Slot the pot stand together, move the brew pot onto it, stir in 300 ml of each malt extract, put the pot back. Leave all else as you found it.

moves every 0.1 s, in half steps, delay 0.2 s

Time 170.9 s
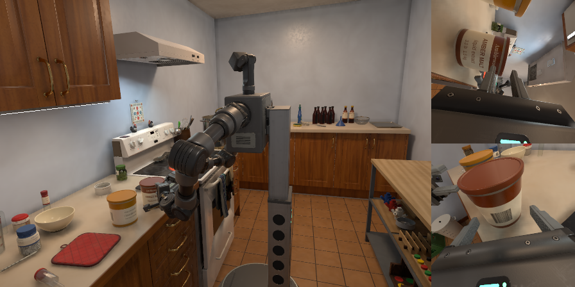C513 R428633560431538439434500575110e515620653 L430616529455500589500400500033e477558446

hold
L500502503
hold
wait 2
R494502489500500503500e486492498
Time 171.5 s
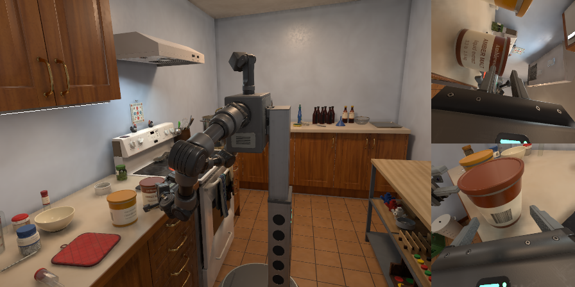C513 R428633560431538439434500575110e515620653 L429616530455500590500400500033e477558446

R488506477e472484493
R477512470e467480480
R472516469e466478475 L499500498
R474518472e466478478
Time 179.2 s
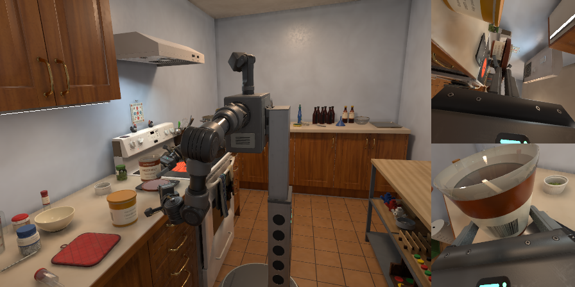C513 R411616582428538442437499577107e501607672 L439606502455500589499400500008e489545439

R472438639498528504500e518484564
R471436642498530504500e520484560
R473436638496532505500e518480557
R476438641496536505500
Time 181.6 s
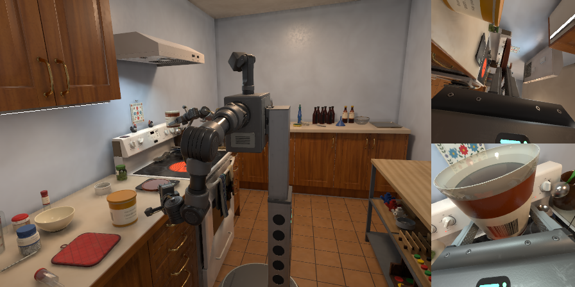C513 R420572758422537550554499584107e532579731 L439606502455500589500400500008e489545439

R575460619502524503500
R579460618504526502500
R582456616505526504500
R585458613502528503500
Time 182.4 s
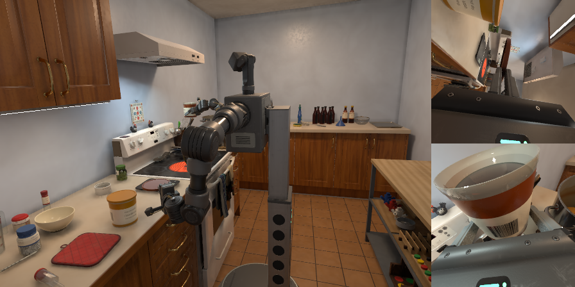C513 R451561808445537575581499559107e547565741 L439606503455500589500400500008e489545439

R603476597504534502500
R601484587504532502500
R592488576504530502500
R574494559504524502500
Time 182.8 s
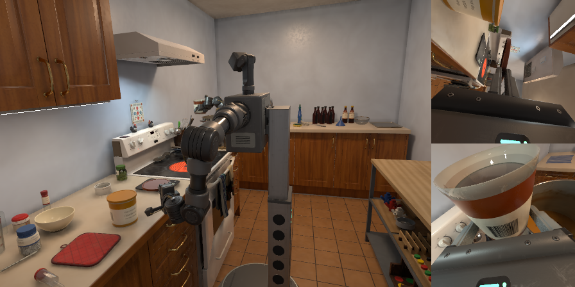C513 R472557830464537586592499539107e552560743 L439606503455500589500400500008e489545439

R559496546504520502500
R539494528503514508500
R524494515502510509500
R508492501503504508500
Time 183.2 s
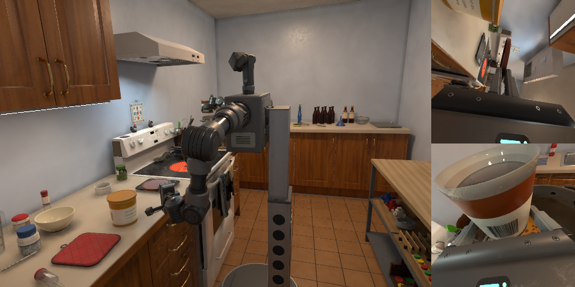C513 R486558843479537590597501523107e554556744 L439606503455500589500400500008e489545439

R501490494504502505500
hold
hold
hold
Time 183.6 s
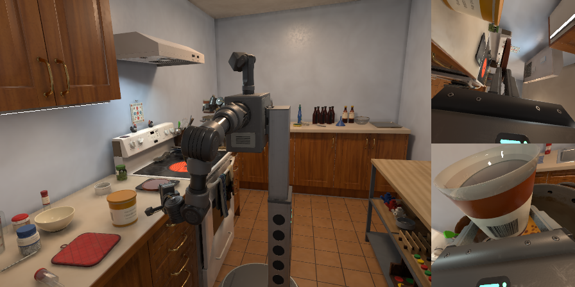C513 R488558845480537591598506520107e554556744 L439606503455500589500400500008e489545439

hold
hold
L502502493
R501488492504500502500 L504500492
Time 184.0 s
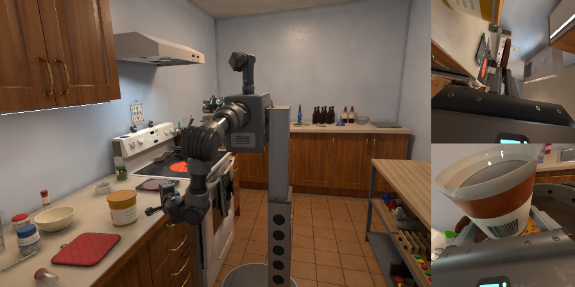C513 R488558845480537591598505520107e554556744 L439606503455500589500400500008e489545439

L504500492
hold
hold
R500486493500500503500
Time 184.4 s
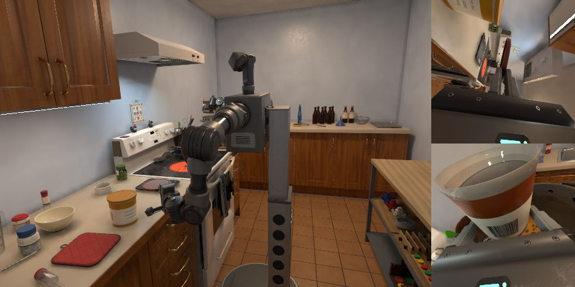C513 R487559845480537591598506520107e554556744 L439606502455500589500400500008e489545439

R497488492496498508500
R490486490496500515500 L501502494
R484486489498500524500
R479486488498500531500
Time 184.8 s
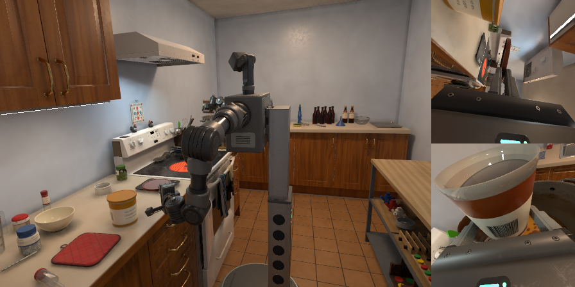C513 R487559845478539589597510520107e553556744 L439606502455500589500400500008e489545439

R479486488498500537500e494524495
R479482488494500539500
R479480488496500541500
R482478489496500541500
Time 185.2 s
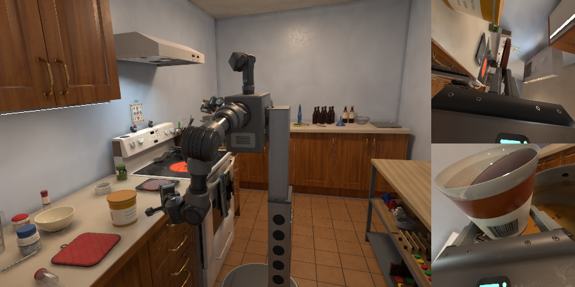C513 R482558844469537588593533518107e551559743 L439606502455500589500400500008e489545439

R484478489496502538500
R487474490496502538500
R490474490496500538500
R493476490498500534500
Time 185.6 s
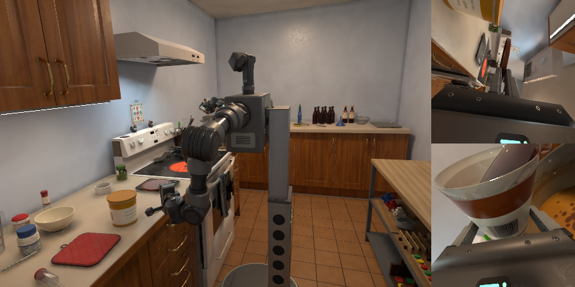C513 R478556843460532586580558515107e549563742 L439606502455500589500400500008e489545439

R497480492499500526500
R500480493500500517500
R501480494501500512500
hold
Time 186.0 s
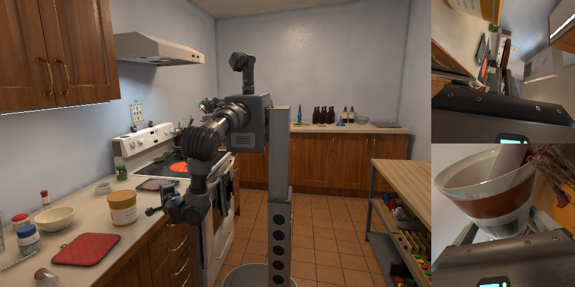C513 R476554843454526585566574512107e549567741 L439606502455500589500400500008e489545439

hold
hold
hold
R502490493503500500500
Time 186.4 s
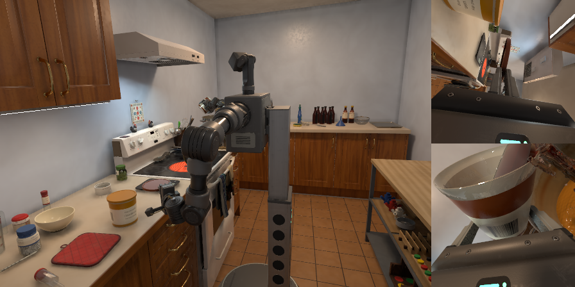C513 R476553843453525585561578512107e548567741 L439606502455500589500400500008e489545439

hold
hold
hold
R502492496
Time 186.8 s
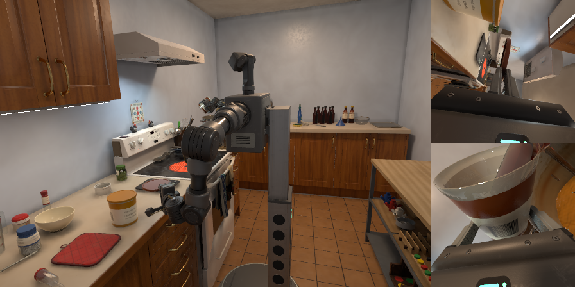C513 R476553842453525585561578511107e548567740 L439606502455500589500400500008e489545439

hold
hold
hold
hold
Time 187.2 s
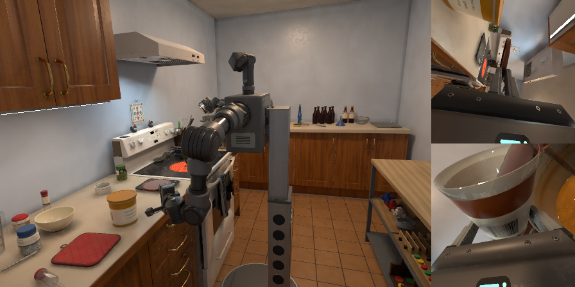C513 R476553842453525585561578511107e548567740 L439606502455500589500400500008e489545439

hold
hold
hold
hold
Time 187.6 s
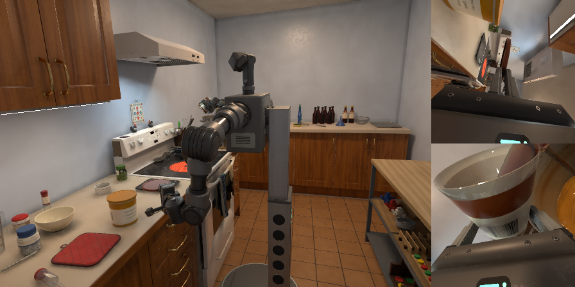C513 R476553842453525585561578511107e548567741 L439606502455500589500400500008e489545439

hold
hold
hold
hold
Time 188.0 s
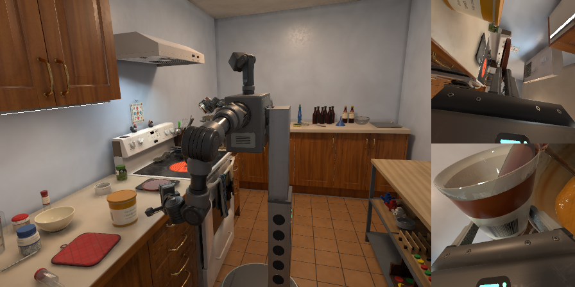C513 R476553842453525585561578511107e548567741 L439606502455500589500400500008e489545439

hold
hold
hold
R502496496504500495500
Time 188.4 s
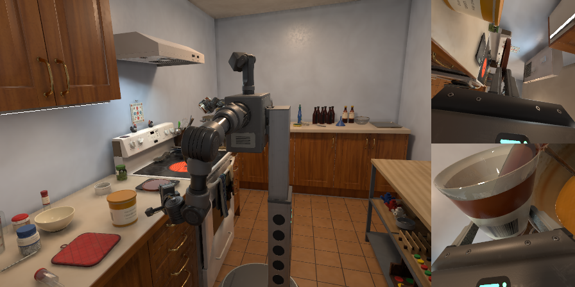C513 R476553842453525585561578512107e548567741 L439606502455500589500400500008e489545439

R502498496506500491500
R505500496507500482500
R508502497508500477500
R510502497508500471500
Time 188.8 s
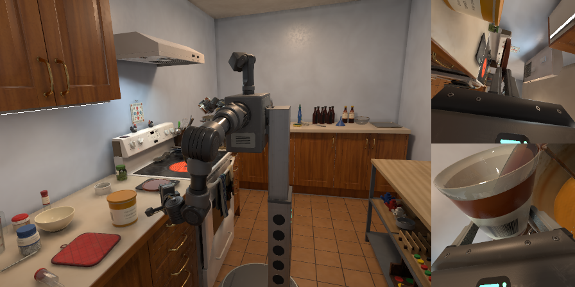C513 R476553842454526585565575512107e548567741 L439606502455500589500400500008e489545439

R510500497508500471500
R509496496509500478500
R506496495505500486500
R504494495504500495500
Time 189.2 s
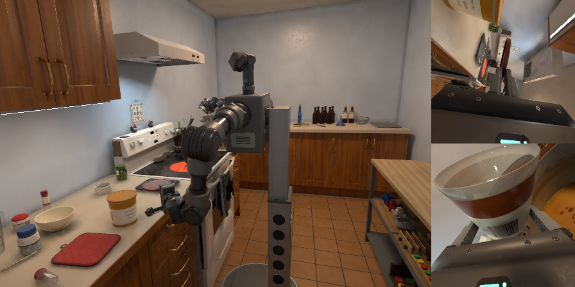C513 R478555843459531586578561515107e549564742 L440606502455500589500400500008e489545439

R502492496
hold
hold
R504492495504500495500
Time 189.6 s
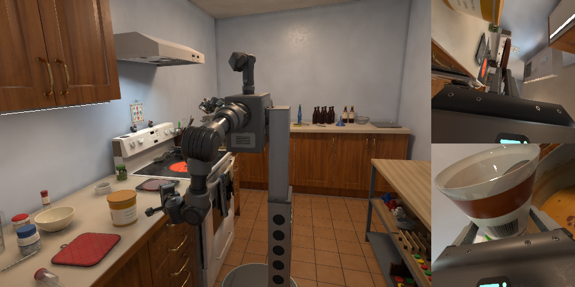C513 R478556843461532586581557515107e550563742 L439606502455500589500400500008e489545439

R505494496506500491500
R510496497507500482500
R516498498508500474500
R520498500511498464500
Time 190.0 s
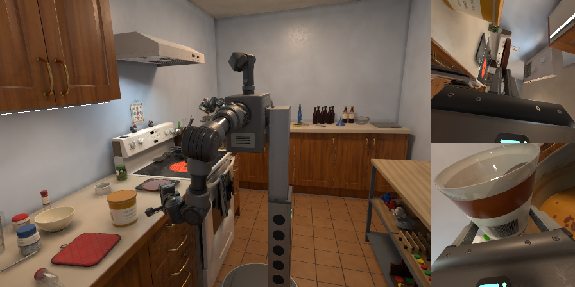C513 R479556843462533587583553516107e550563742 L439606502455500589500400500008e489545439

R524498502512498459500
R528496501512500459500
R527496500510500460500
R518492494511500464500
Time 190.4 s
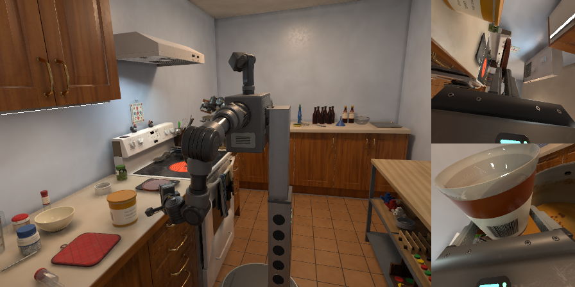C513 R483557844471537588594529519107e551559743 L439606502455500589500400500008e489545439

R503488488509502468500
R476486475508502477500
R452484466506502485500
R426486451505502494500
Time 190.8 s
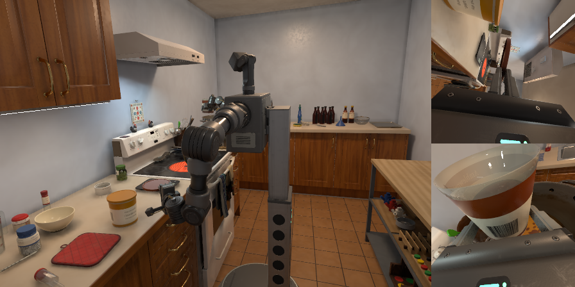C513 R485557843481539590598504519107e552556744 L440606502455500589500400500008e489545439

R406488441503504500500
R389496429501506502500
R381502425503506500500
R380512417
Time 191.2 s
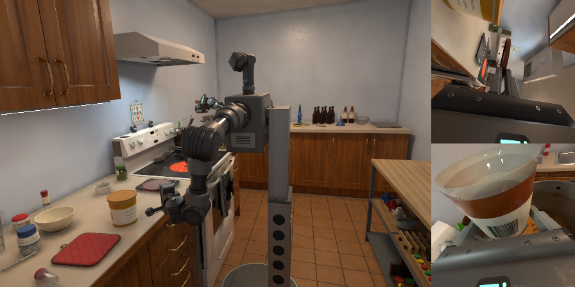C513 R472556836485539591599499517107e541556742 L440606502455500589500400500008e489545439

R384520412503498500500
R394530402501490502500e442526466
R405536394502482503500
R421540385503470500500
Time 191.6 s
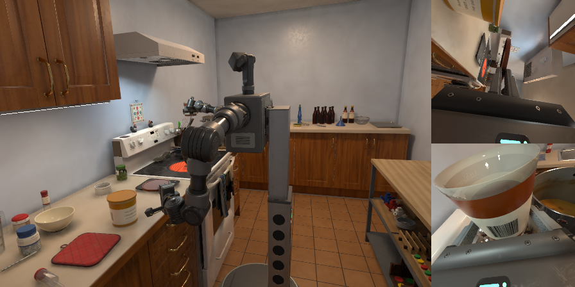C513 R444561818487539591599498515107e523555736 L439606502455500589499400500008e489545439

R432538376503458500500
R442536366503450500500
R450532360501446502500
R452528353501444502500
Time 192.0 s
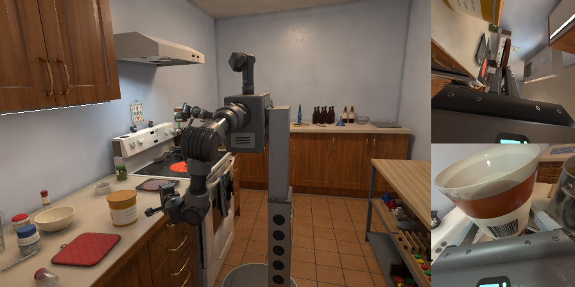C513 R427570794466539586593499538107e520565732 L439606502455500589500400500008e489545439

R455524354501448502500
R457520352501452502500e510546480
R457518352501458502500e496540475
R459514356502466503500e488532474
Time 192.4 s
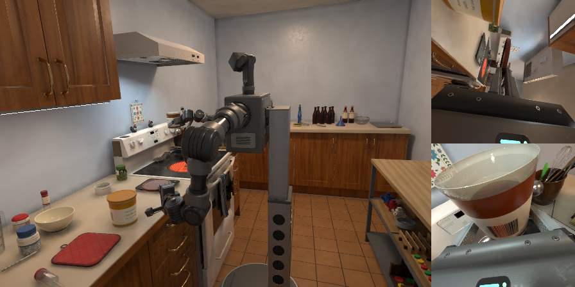C513 R417578765437539567572499569107e526577730 L439606502455500589500400500008e489545439

R459512353502472503500
R462510353501478502500
R462506353501484502500
R463504355501490502500
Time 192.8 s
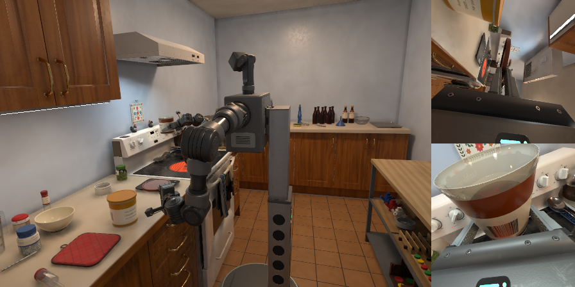C513 R408582735423539551555499584107e523584724 L439606502455500589500400500008e489545439

R465504356502492503500e442490466
R466508355501492502500
R469512356500492503500
R471516359500490503500
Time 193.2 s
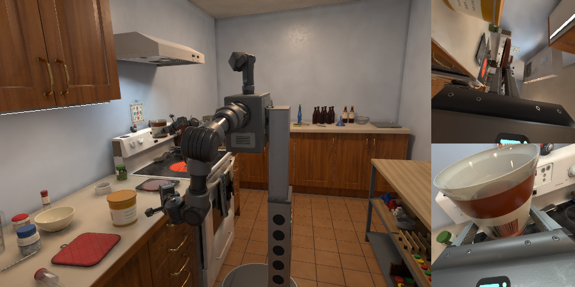C513 R399585706420538545549499587107e512585717 L439606502455500589500400500008e489545439

R477524360501486502500
R481532359501480502500
R486538355501474502500e457492452
R493542358500470503500e467502452
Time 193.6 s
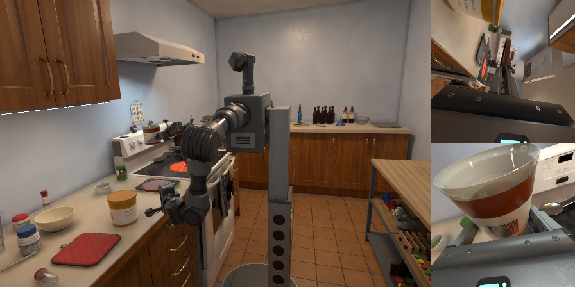C513 R393590677416539539541499591107e498580708 L439606502455500589500400500008e489545439

R501546354500466503500e472506453
R507546357500462503500e479508458
R513546358500458503500e483512460
R522546356500454503500
